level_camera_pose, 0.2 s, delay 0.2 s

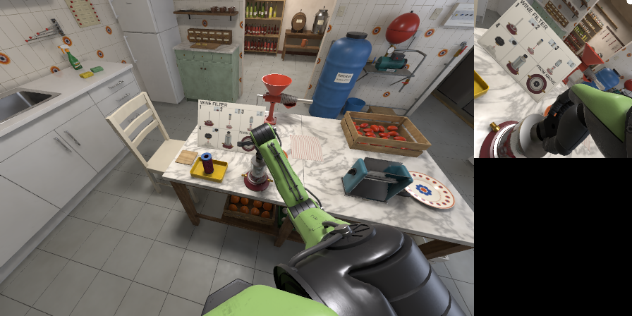R 110 545 530, 15 99 -1, 9 -1 100, 34, tips 13 22 124, 24 71 125, 6 71 124, -10 40 60. Base. Camera 1566, 0 74 68, 100 0 0
R528636383515599499509499600034t500500500i500500500m500500500r500500500 B500500500

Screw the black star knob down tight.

R528636382476594522566500575019t503510498i499496499m500496499r500500498
